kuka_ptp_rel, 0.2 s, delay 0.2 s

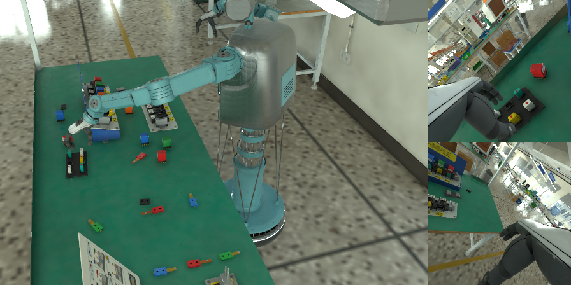R joints 62 74 -36 131 67 -87 49, 441 -320 1076, 0 0 -100, 100 0 0, 96, tips 15 -11 123, 21 104 124, 4 105 125. L joints 93 70 -111 65 67 -41 56, 531 631 889, -1 0 -100, -74 -67 1, 54, tips 15 -12 124, 21 -81 125, 4 -82 125. Torso joints 310. Base. Camera -619 1693 1993, 36 -72 -59, -89 -46 3

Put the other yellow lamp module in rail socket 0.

L: PTP_REL {A1 -0.09, A2 -0.05, A3 0.02, A4 -0.21, A5 0.18, A6 0.11, A7 -0.21}
L: GRIP(54.1)
